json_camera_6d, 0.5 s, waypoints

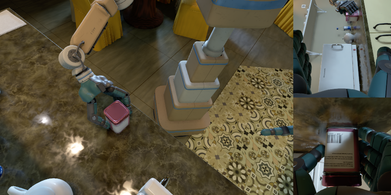R -131 73 658, 48 79 39, 64 -62 46, 67, tips 0 -48 180, 43 44 184, 14 44 184, -14 44 184, -43 44 184. L 512 96 592, -100 -7 -5, -8 53 85, 156, tips 0 97 180, 43 -94 183, 14 -94 183, -14 -94 183, -43 -94 183. Camera 658, 9 -53 -84
{"right": {"position": [-0.131, 0.073, 0.658], "rotation": [-0.600, -0.029, 0.799, 0.641, -0.615, 0.459], "gripper": 0.067, "thumb": [0.000, -0.048, 0.180], "index": [0.043, 0.044, 0.184], "middle": [0.014, 0.044, 0.184], "ring": [-0.014, 0.044, 0.184], "little": [-0.043, 0.044, 0.184]}, "left": {"position": [0.512, 0.096, 0.592], "rotation": [0.034, -0.847, 0.530, -0.084, 0.526, 0.846], "gripper": 0.156, "thumb": [0.000, 0.097, 0.180], "index": [0.043, -0.094, 0.183], "middle": [0.014, -0.094, 0.183], "ring": [-0.014, -0.094, 0.183], "little": [-0.043, -0.094, 0.183]}}

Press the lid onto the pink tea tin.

{"right": {"position": [-0.131, 0.074, 0.661], "rotation": [-0.602, -0.034, 0.798, 0.642, -0.615, 0.458], "gripper": 0.070, "thumb": [0.000, -0.050, 0.179], "index": [0.043, 0.045, 0.184], "middle": [0.014, 0.047, 0.183], "ring": [-0.014, 0.047, 0.183], "little": [-0.043, 0.045, 0.184]}, "left": {"position": [0.512, 0.095, 0.591], "rotation": [0.033, -0.847, 0.531, -0.085, 0.527, 0.846], "gripper": 0.156, "thumb": [0.000, 0.097, 0.180], "index": [0.043, -0.093, 0.183], "middle": [0.014, -0.093, 0.183], "ring": [-0.014, -0.093, 0.183], "little": [-0.043, -0.093, 0.183]}}
